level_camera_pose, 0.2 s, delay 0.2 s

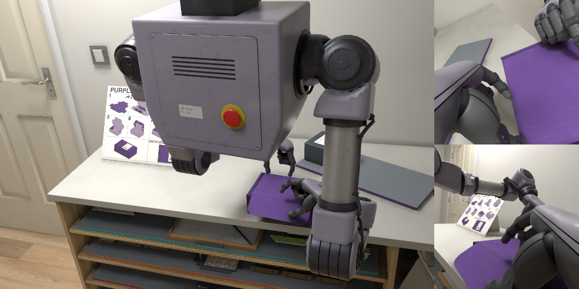R 145 743 1019, -70 63 33, -14 -57 81, 39, tips 18 9 124, 24 82 125, 5 44 74, -11 40 66, -27 38 60. L 142 744 1193, -10 97 -22, -96 -3 29, 38, tips 16 -10 124, 24 -83 125, 5 -44 74, -11 -40 66, -27 -38 60. Base. Camera 829, -4 47 88, 100 9 0
R536686505430563533486443581039t500500500i500500500m500500500r500500500l500500500 L535686548490597478404497529038t500500500i500500500m500500500r500500500l500500500 B500500500

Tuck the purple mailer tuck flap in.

R538681510433566532485445582038t494501500 L535687548490597478404497529038t498500500
